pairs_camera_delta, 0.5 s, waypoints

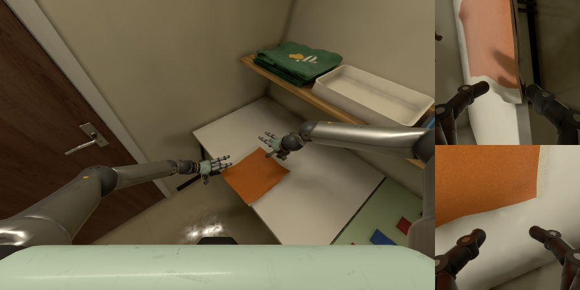R 314 31 834, 4 19 98, -57 -80 18, 52, tips 0 -36 145, 23 103 129, 0 34 146, -23 103 129. L 25 144 871, 87 14 47, -45 61 65, 44, tips 0 31 145, 23 -101 131, 0 -30 146, -23 -101 131. Base. Head 0 53. Camera 1543, 0 -60 -80

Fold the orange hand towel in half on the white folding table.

R: position x=+0 y=+0 z=+0 grip=-1 thumb thumb_x=+0 thumb_y=+0 thumb_z=+0 index index_x=+0 index_y=+0 index_z=+0 middle middle_x=+0 middle_y=+0 middle_z=+0 | L: position x=-3 y=+1 z=-1 grip=-14 thumb thumb_x=+0 thumb_y=-7 thumb_z=+0 index index_x=+0 index_y=-2 index_z=-2 middle middle_x=+0 middle_y=+9 middle_z=+0 ring ring_x=+0 ring_y=-2 ring_z=-2 | base forward=+0 left=+0 turn_left=+0.0 | head pan=-0.1 tilt=+0.0
